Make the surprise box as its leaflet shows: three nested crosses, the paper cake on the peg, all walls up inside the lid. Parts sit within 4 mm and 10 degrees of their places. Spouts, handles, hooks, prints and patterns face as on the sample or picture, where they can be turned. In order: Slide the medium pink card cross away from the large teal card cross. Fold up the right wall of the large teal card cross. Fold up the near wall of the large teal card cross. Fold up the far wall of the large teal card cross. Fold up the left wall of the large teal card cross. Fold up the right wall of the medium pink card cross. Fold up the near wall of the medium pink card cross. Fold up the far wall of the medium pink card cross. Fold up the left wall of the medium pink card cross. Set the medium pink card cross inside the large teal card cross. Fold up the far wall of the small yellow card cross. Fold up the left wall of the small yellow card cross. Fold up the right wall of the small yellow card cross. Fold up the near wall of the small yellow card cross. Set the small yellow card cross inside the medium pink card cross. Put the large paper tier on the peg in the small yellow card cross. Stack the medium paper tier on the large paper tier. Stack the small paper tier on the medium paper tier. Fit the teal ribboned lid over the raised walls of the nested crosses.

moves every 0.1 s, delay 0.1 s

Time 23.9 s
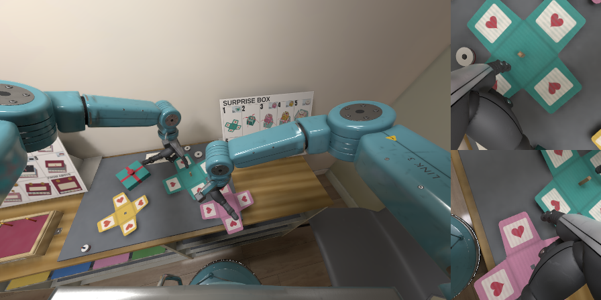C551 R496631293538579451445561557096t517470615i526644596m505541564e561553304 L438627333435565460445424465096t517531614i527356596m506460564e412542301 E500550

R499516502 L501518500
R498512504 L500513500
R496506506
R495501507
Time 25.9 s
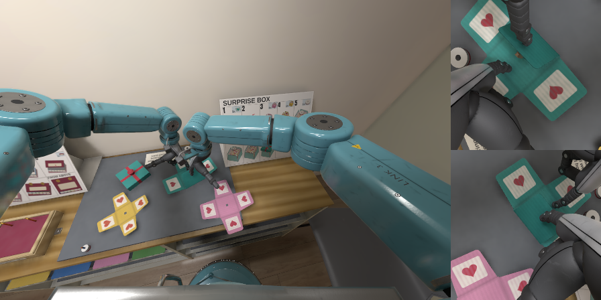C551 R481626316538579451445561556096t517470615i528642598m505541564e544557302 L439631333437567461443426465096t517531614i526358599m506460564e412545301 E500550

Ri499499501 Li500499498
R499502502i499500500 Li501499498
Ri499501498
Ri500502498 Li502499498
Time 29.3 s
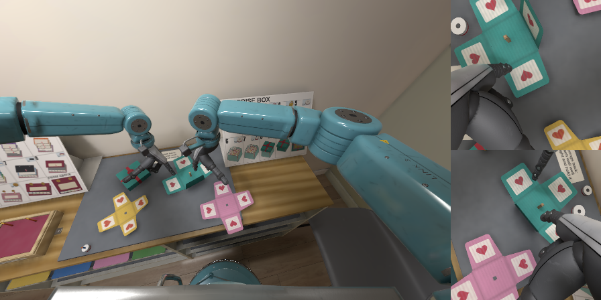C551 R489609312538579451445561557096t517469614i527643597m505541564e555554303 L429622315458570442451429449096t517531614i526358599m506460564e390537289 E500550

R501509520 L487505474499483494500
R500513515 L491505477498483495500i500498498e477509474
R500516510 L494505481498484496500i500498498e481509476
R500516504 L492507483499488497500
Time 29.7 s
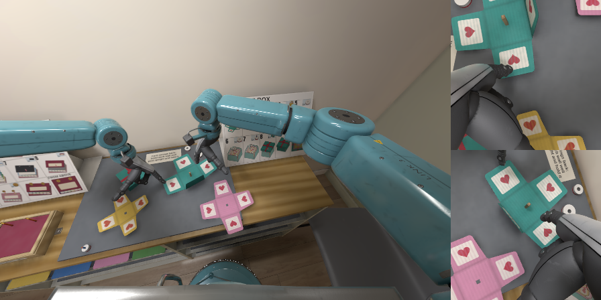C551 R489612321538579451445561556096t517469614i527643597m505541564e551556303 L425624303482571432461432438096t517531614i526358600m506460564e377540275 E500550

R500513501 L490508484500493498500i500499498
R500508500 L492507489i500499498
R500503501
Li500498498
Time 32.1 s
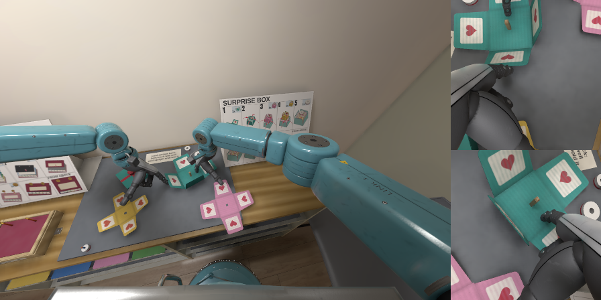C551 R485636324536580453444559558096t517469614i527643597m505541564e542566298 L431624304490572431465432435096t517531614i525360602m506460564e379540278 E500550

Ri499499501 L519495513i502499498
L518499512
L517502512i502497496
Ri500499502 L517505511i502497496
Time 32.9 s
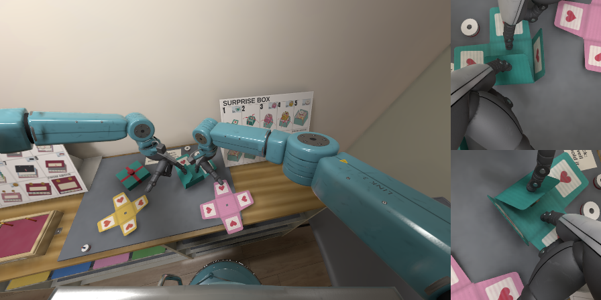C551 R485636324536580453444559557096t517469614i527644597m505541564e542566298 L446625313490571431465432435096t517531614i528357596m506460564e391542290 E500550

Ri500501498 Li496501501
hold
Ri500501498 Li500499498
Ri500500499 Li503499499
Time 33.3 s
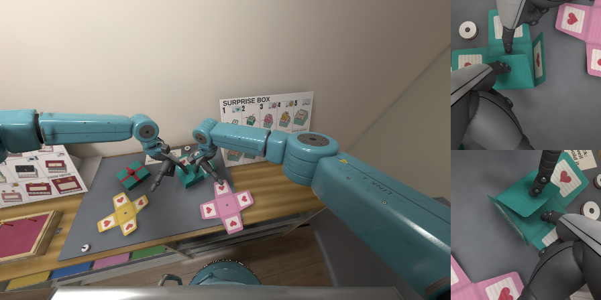C551 R485636324536580453444560557096t517469614i527644596m505541564e542566298 L447626314490572431465432435096t517531614i524358598m506460564e393543291 E500550

Ri500500501
Ri499499502 Li503501502
Li503501502
Ri499500500 Li502501501
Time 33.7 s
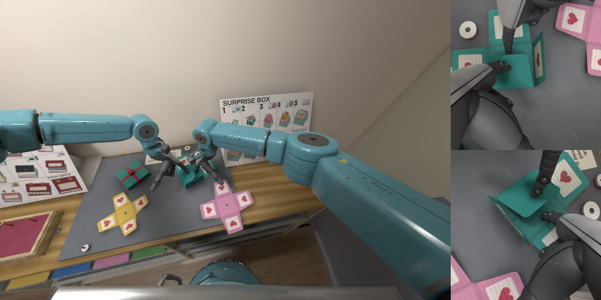C551 R485636324536580453444560557096t517469614i527644597m505541564e542566298 L447626314490572431465432435096t517531614i527357597m506460564e393543291 E500550

Ri500501498 Li500499498
hold
Li498498498
Ri500500499 Li497499499
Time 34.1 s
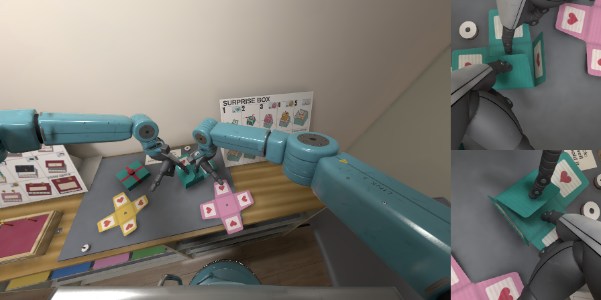C551 R485636324536580453444559557096t517469614i527644596m505541564e542566298 L447626314490572431465432435096t517531614i528357597m506460564e393543291 E500550

Ri500499501
Ri500499502 Li497499499
L499500500i499499499
Ri500499502 L495495497i501499499
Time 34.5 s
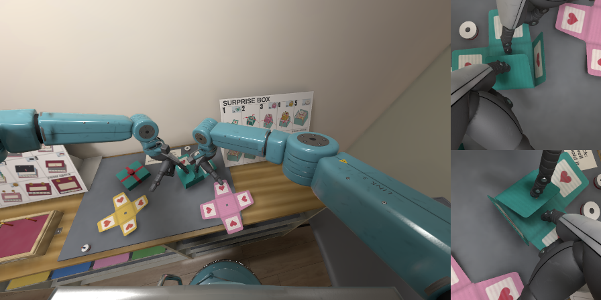C551 R485636324536580453444560557096t517469614i527644596m505541564e542566298 L447626314490572431465432435096t517531614i525356597m506460564e393543291 E500550

L489490493i502500500
Ri500498502 L483489490
R501500499i500499500 L480491487
R503492498i500501499 L476492485
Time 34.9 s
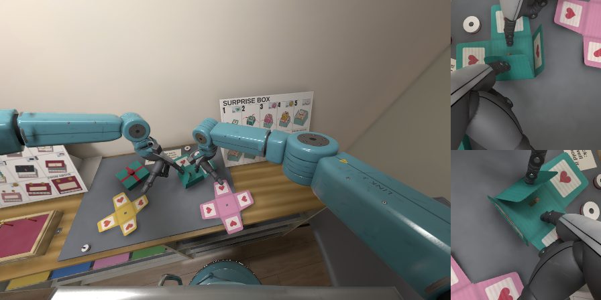C551 R485636324536580453444559558096t517469614i527643597m505541564e542566298 L442623311490572431465433435096t517531614i526356596m506460564e388541288 E500550

R505481496i500500499 L474493483e479494478
R506469496i499500500 L482490488e485492484
R508466497i500499501 L493486496e493492492
R512478502 L500482501e498492497
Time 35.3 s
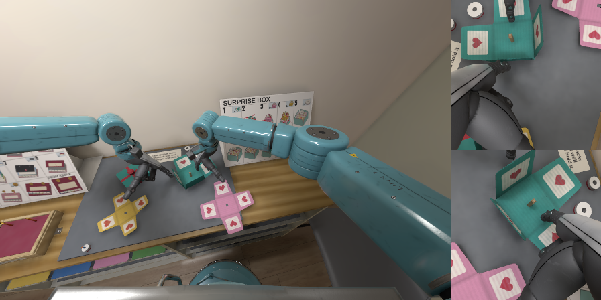C551 R487627323538579452445561557096t517469614i527643596m505541564e545563300 L434619306490572431465433435096t517531614i526356596m506460564e381538280 E500550

R516493508 L502478502e499490498
R523503512 L505475505
R529506517500500500500 L508478509
R533507519 L510493511
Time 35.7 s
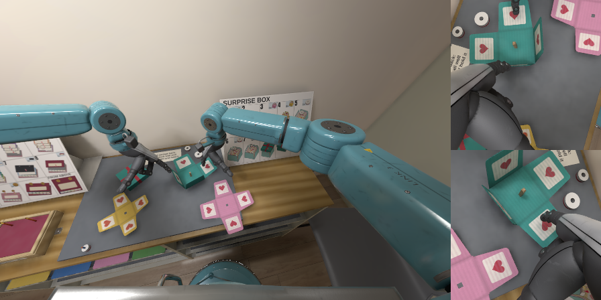C551 R495624326538579452445561557096t517469614i527643597m505541564e552560302 L435610307490572431465433435096t517531614i526356596m506460564e380535279 E500550

R532508519 L509510509
R527509516 L506519506
R520510512 L502518503
R511507506 L500511500
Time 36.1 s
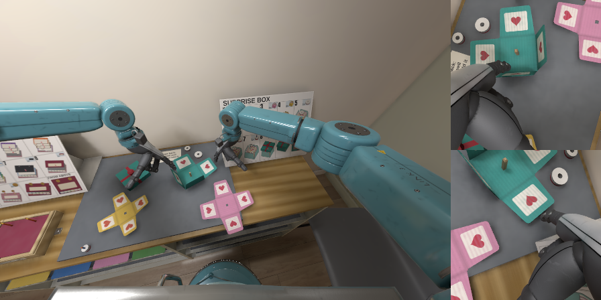C551 R506628333537579452445561557096t517469614i527643597m505541564e559561301 L438613310490571431465432435096t517531614i526356596m506460564e383536282 E500550

hold
hold
L500501500
hold
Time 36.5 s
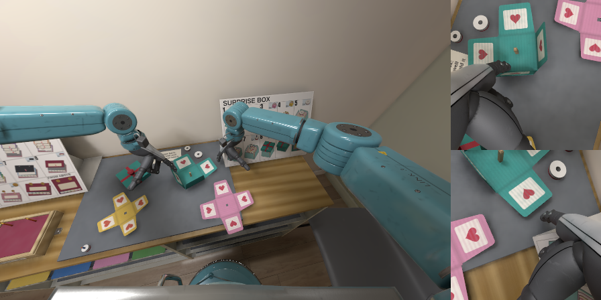C551 R508629334538579452445561557096t517469614i527643597m505541564e560562301 L438615310490572431465432435096t517531614i526356596m506460564e384537283 E500550

R500503500 L502507500
R500507500 L504518501
R500512500 L507530501e509512509
R499515499 L508537501e512515511
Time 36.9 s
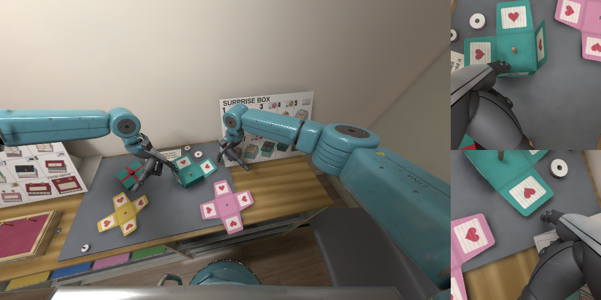C551 R508631334538579452445561557096t517469614i527643597m505541564e560563301 L439620310490571431465432435096t517531614i526356596m506460564e385539284 E500550

R498514498 L507537501e512517510
R495510497 L506531501e510515507
R493505496 L504520501
R492502495 L502509501
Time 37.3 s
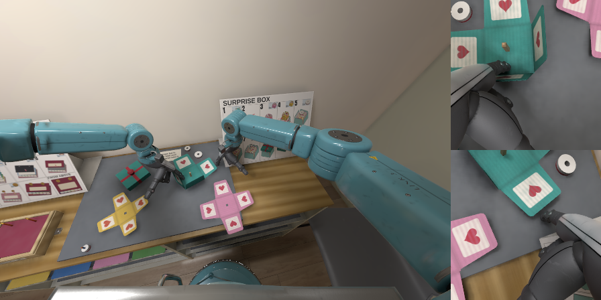C551 R507636333538579452445561557096t517469614i527643597m505541564e558566300 L442634311490571431465432435096t517531614i526356596m506460564e390545288 E500550

R493500495
R495497497 Li501499498
R495493498i502500501
R494490497i503499501 Li502498498
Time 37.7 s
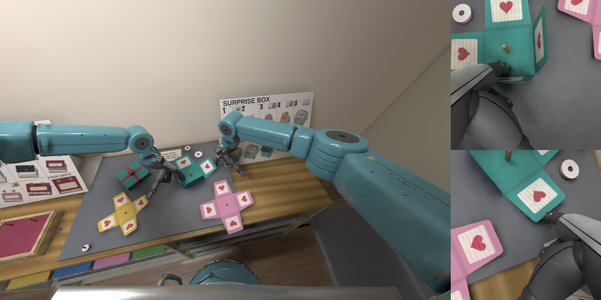C551 R505635332537579452445561557096t517469614i525643597m505541564e557566300 L443634312491573433465434433096t517531614i526358599m506460564e390546288 E500550

R492486495i503500500e500491504 L499503499497500501500i502498497
R488482493i504501498 Li503498497
R484481491i504501498 Li503497496
R481483491i504501498 L500503498i502499499
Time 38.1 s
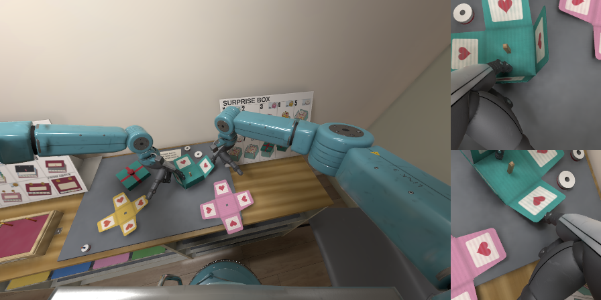C551 R500628329537579452445561558096t517469614i525643597m505541564e556562302 L442634311491573433465434433096t517531614i528357597m506460564e389546288 E500550

R479487490i504502498 Li500501502
R476491490i503500500 Li497501502
R477495491i501499502
R478498492i499499502 Li496501502
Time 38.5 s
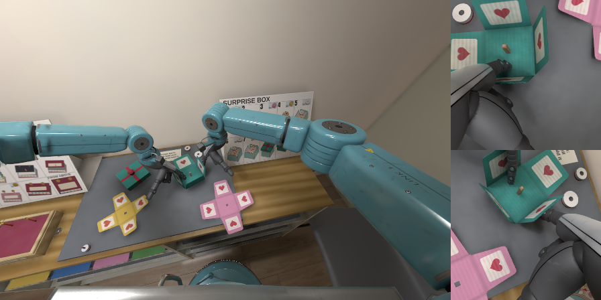C551 R492624326538579452445561557096t517469614i529643597m505541564e552560302 L443634311491573433465434433096t517531614i528356596m506460564e390546288 E500550

R480501492i497499501
R480505492i496501498 Li496501501
R482509493 Li497499498
R483512493
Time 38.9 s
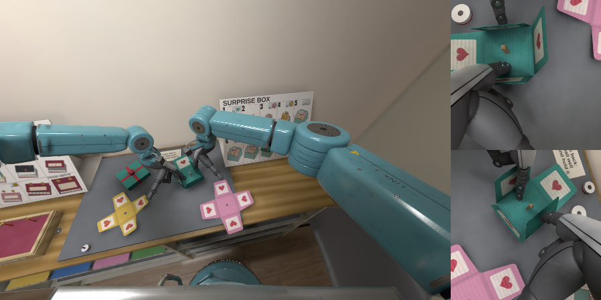C551 R484625322538579452445561557096t517469614i525643598m505541564e545561301 L443634311491573433464434434096t517531614i527356597m506460564e390546288 E500550

R488511494i502502498
R494506497i503500500 Li497500500
Ri503499502 Li497501502
Ri503498502 Li497502502
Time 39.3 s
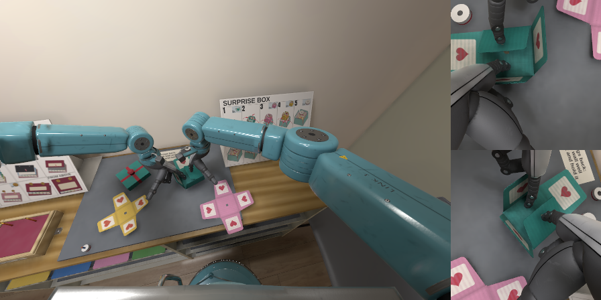C551 R480628320538579452445561557096t517469614i526644596m505541564e540563299 L443634311491573433464434434096t517531614i527355595m506460564e390546288 E500550

Ri503498502 Li497503503
Li497500500
Ri501500501 Li497502502
Ri499500500
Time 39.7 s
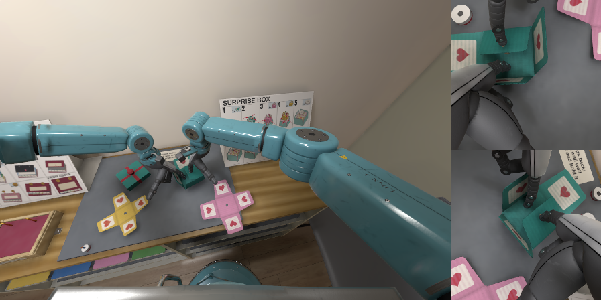C551 R480628321538579452445561557096t517469614i528643597m505541564e540563299 L443634311491573433464435434096t517531614i527356596m506460564e390546288 E500550

Ri498501499
Ri497502498 Li497502503
Ri497502498 Li497501502
Ri500502498
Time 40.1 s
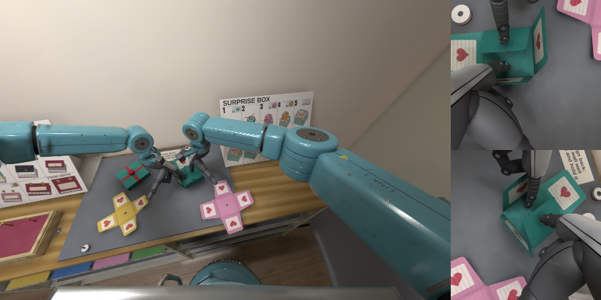C551 R480628321538579452445561557096t517469614i526643598m505541564e540563299 L443634311491573433464435434096t517531614i527356596m506460564e390546288 E500550

Ri501501498 Li498500500
Ri502501498 Li498499498
Ri503501498
Ri503501498 Li498499498
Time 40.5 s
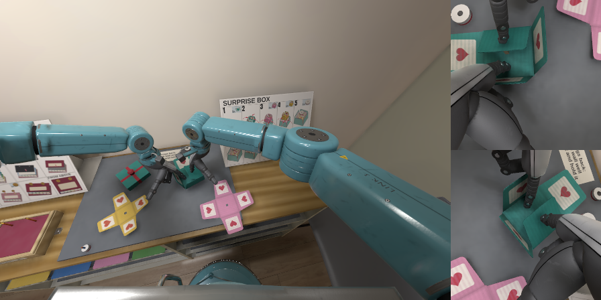C551 R480628321538579452445561557096t517469614i526642599m505541564e540563299 L443634311491573433464434434096t517531614i527356596m506460564e390546288 E500550

R501500501i503501498 Li498500500
R506495503 Li498502502
R512490506i501502498 Li498501502
R518489509i499502498e517491506
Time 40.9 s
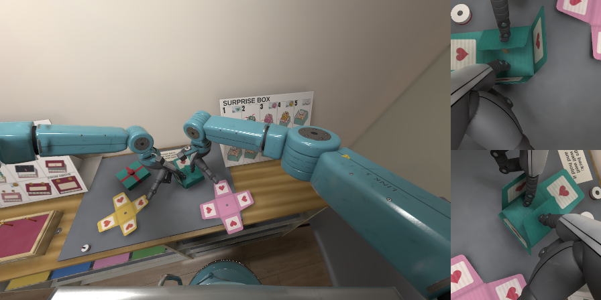C551 R482627321538579452445561557096t517469614i528641600m505541564e541563299 L443634311491573433464434434096t517531614i527356595m506460564e390546288 E500550

R521491511 L498501499
R524492516i498501498 L496492499i497502502
R524493520i499501498 L494481499i497500499
R516490515 L494469499i499499499
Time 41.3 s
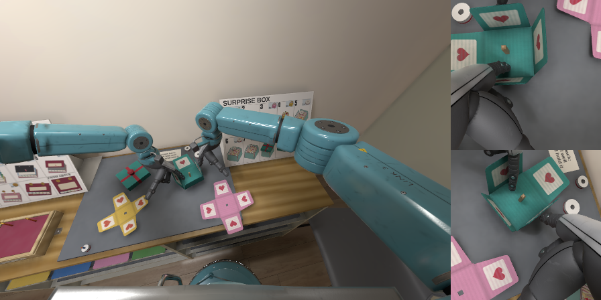C551 R492623328538579452445561557096t517469614i527642599m505541564e550559302 L441631311490572432465433434096t517531614i524357597m506460564e388545287 E500550

R506487505i500502498 L493466499i501500499
R500482498i500502498 L494478507499498499500i502501501
R498478496 L495493516498495498500i502500500e503497503
R496475492498500499500i500501498 L496502527498491498500i501500500
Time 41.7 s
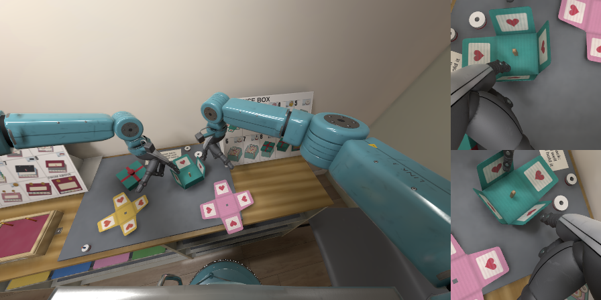C551 R493617329538579452445561557096t517469614i526643598m505541564e551557303 L439622313492572431466433434096t517531614i526357597m506460564e386541285 E500550

R495475488495500498500i500501498 L495504534498489497500
R491482482492499497500 L494505538497488496500
R490490481491499496500i500502498 L494506540497487496500
R491502483492499497500i500502498 L496505536498487496500
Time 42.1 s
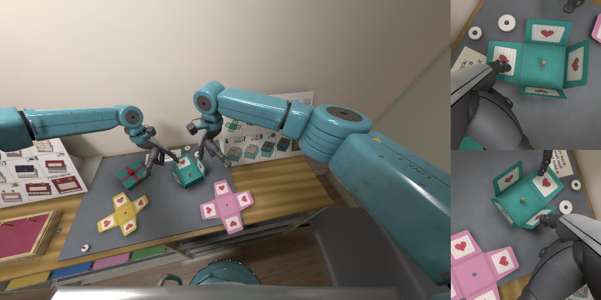C551 R491608323540574446446567552096t517469614i526641600m505541564e550553303 L438623327507569428473431432096t517531614i526357597m506460564e390544289 E500550

R494512486495500498500 L497505530498487497500
R496517491i500501498 L496507525499491498500
R498517496e497505498 L496509521500496499500
R500511500499500500500e498502499 L497507513
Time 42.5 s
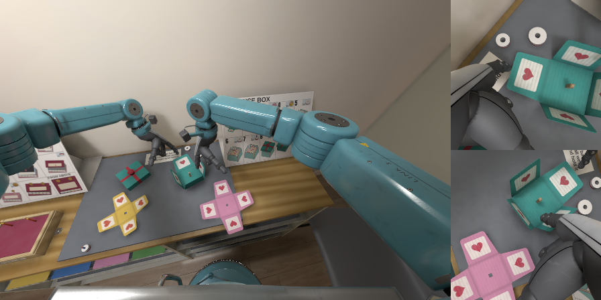C551 R488612318542570442448571547096t517469614i526643598m505541564e545556302 L437626339521566428480430431096t517531614i526357597m506460564e398549293 E500550

Ri500502498
Ri500502498
hold
Ri500501498
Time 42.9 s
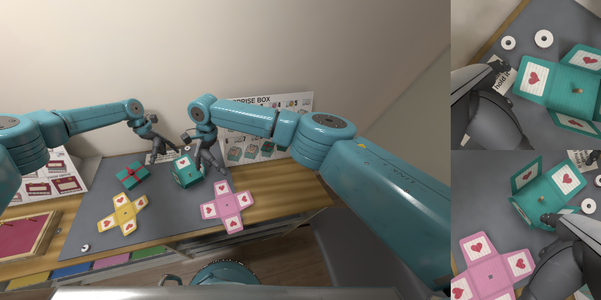C551 R488614318542569442448571547096t517469614i526643598m505541564e545556302 L437627341521566428481431430096t517531614i526357597m506460564e401551295 E500550

R498507500 L500503500
R495518499i501501498 L500507499
R494530498i501502498 L500512499
R494537498i500502498 L499515499
R495537499 L500514498
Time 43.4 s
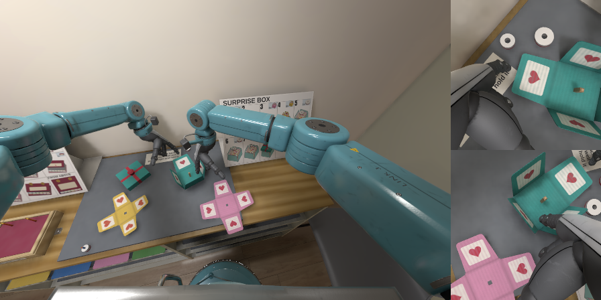C551 R487620317542569441448571547096t517469614i527642600m505541564e542560300 L436630341521566428481431430096t517531614i526357597m506460564e402553295 E500550

R496531499i500501498 L502510495e500501500
R498521499 L504505494
L505502492
Ri501502498 L505500492499500500500i501501502
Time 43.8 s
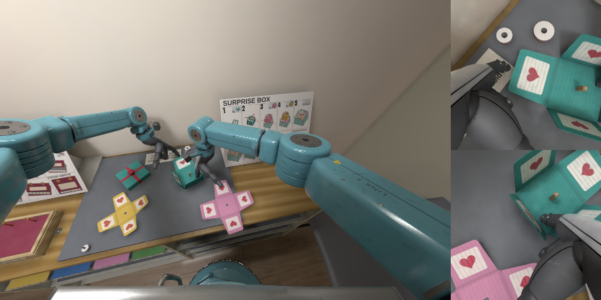C551 R485633317542570442447571547096t517469614i526641600m505541564e538566297 L437634339521567429481431430096t517531614i526356596m506460564e401554295 E500550

Ri501502498 L503497494i502501502
Ri501502498 L502494496i503502502
R501504499i501501498 L503491495i503502502
L505487492i503501501
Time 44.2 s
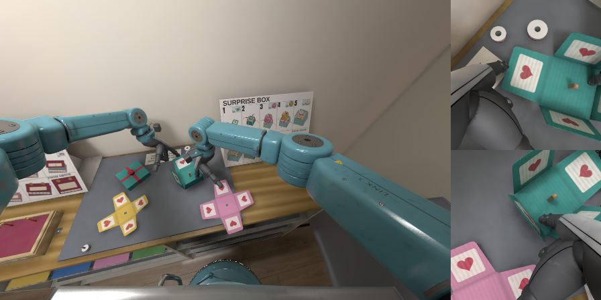C551 R485633317541571443446569548096t517469614i527641601m505541564e539566298 L438632337521567429481431430096t517531614i527355595m506460564e399553294 E500550

Ri500501498 L507483489i501503504
L509482486
Ri500503496 L511484483i499503504
R502503498498500497500 L512488481i498501501
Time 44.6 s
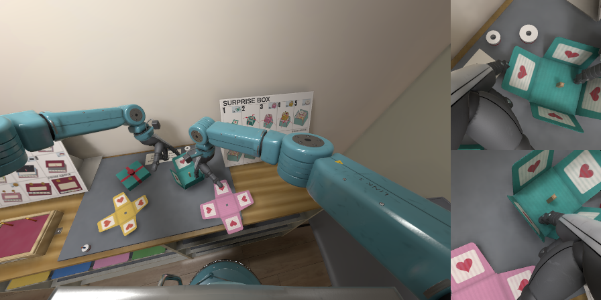C551 R485633318540572443446569548096t517469614i526640601m505541564e539566298 L441626333521567429481431430096t517531614i528355596m506460564e395548292 E500550

Ri501503496 L513491481i497499498e492489495
L512494481
Ri501501499 L512498482i500500499
R501503499i500499501 L511502483i502501501
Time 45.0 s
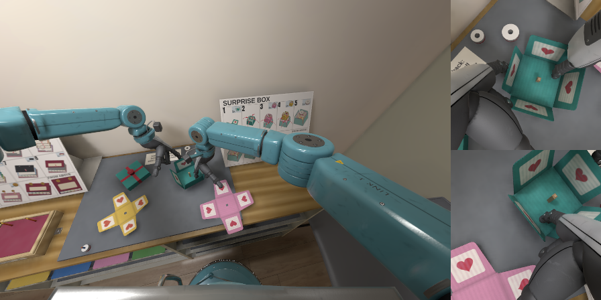C551 R485633317541571443446569548096t517469614i527641599m505541564e539566298 L446621324521566428481431430096t517531614i525356596m506460564e391543289 E500550

Ri500499502 L511505484i503501502
Ri500499502 L510509484i503501502
Ri500499502 L510512485i503501502
Ri500501500 L507511489
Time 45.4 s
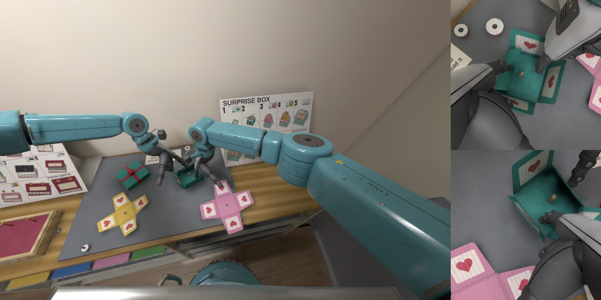C551 R485633317541572443446569549096t517469614i526640600m505541564e539566298 L451623317521566428481431430096t517531614i527356597m506460564e389544288 E500550

Ri500503497 L504506495i500499499
Li498499498
Ri500502497 Li497498498
Ri500503497 Li496498498
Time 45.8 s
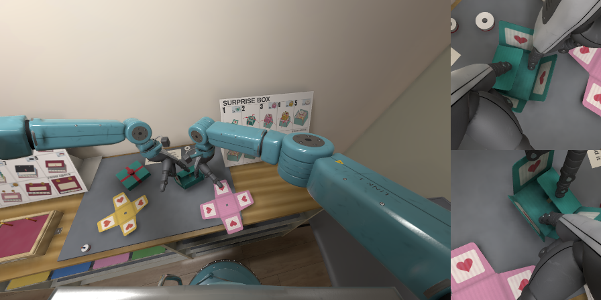C551 R485633317541572443446569549096t517469614i526640601m505541564e539566298 L453626314521566428481431430096t517531614i528356597m506460564e389545288 E500550

Ri501503496 Li497498498
Li499499498
Ri501503496 Li501499498
Li502499498
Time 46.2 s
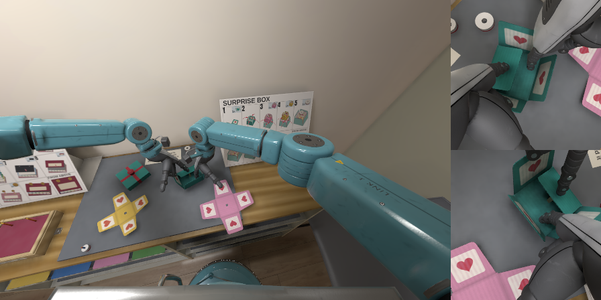C551 R485633317541571443446569548096t517469614i527641599m505541564e539566298 L453626314521566428481431431096t517531614i525356596m506460564e389545288 E500550

Ri500502498 Li502499498
hold
Li502499498
Li503499498
Ri500501499
Li503499498
L499500501
L496495505i501499498
L493490511i499498498
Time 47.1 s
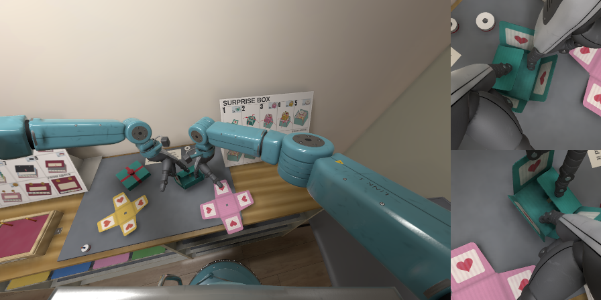C551 R485633317541572443446569548096t517469614i526640600m505541564e539566298 L453626315521566428481431430096t517531614i528357598m506460564e389545288 E500550

L489489517i498498498
R502502499 L487491521
R503493499i500501499 L484493525i499499498e506497505
R504482499 L483492526i500499498
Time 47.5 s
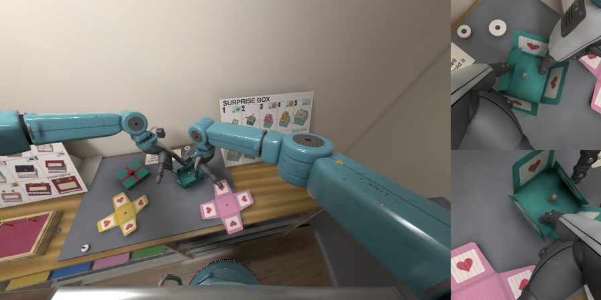C551 R485633317541571443446569548096t517469614i526640600m505541564e539566298 L449622321521566428481431431096t517531614i527356597m506460564e389544288 E500550

R504469500 L488481518
R504463500e509480508 L496471507i500498498
R503459501e508477508 L500477501i500498498
R501461500
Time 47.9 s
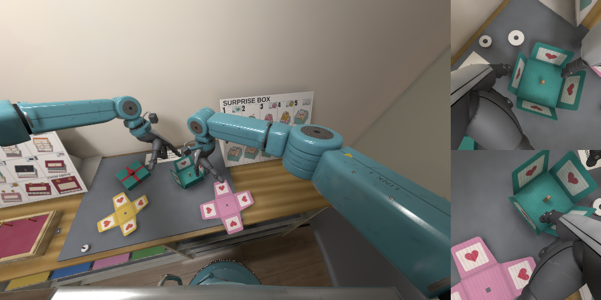C551 R486622317542570442448571548096t517469614i527641599m505541564e542561300 L444614328521566428481431431096t517531614i526358599m506460564e391541289 E500550

R500475500 Li500499498
R501490500
hold
R500500500 Li500499498
